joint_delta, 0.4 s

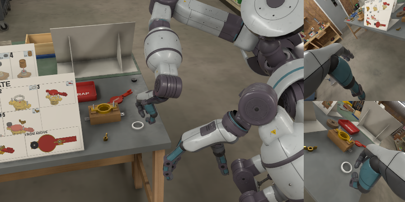R joints 145 19 -114 120 82 -102 157, 614 -28 45, 2 -4 -100, 50 -86 4, 6, tips 24 39 133, 26 77 135, 8 54 93. L joints 24 72 55 131 84 -102 26, 479 496 266, 0 0 -100, -100 0 0, 119, tips 21 14 152, 30 -130 154, 6 -130 154. Torso joints 291. Base. Camera 606 1170 925, -1 -83 -55, -100 1 0

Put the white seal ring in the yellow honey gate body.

R470485482462464516492499t500500500i500500500m500499500 L501501501500502499501500 T499 B500500500
